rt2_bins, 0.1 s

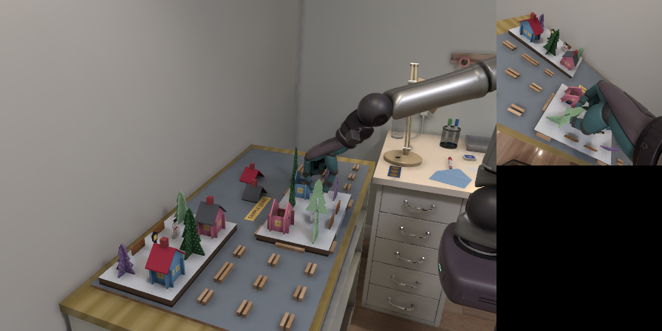R 474 136 184, 0 0 -100, 100 -1 0, 11, tips 16 28 125, 16 63 126, 6 45 63, -10 43 56, -22 42 51. Base. Camera 282 1044 631, 36 -85 -39, -92 -39 0

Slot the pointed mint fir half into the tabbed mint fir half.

0 128 128 122 128 128 128 255 128 128 128 128 128 128 128 128 128 128 128 128 128 128 128 128 128 128
